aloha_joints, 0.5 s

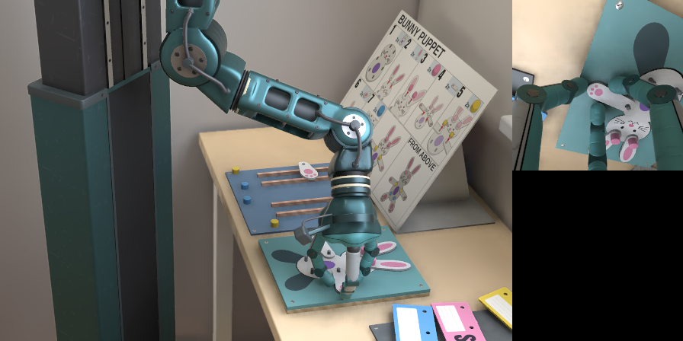R joints -23 -9 80 -43 -69 -86, 320 28 25, 0 0 -100, -56 83 0, 29, tips 0 -22 152, 20 12 152, -20 11 152. Torso joints 835. Base. Camera 722 -1007 831, -42 77 -48, 87 49 3
[-0.409, -0.157, 1.404, -0.743, -1.205, -1.497, 0.19, 0.000, -0.022, 0.152, 0.020, 0.012, 0.152, -0.020, 0.011, 0.152, 0.835, 0.000, 0.000, 0.000]

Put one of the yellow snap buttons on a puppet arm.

[-0.410, -0.174, 1.470, -0.731, -1.243, -1.533, 0.21, 0.000, -0.023, 0.152, 0.021, 0.012, 0.152, -0.020, 0.012, 0.152, 0.835, 0.000, 0.000, 0.000]
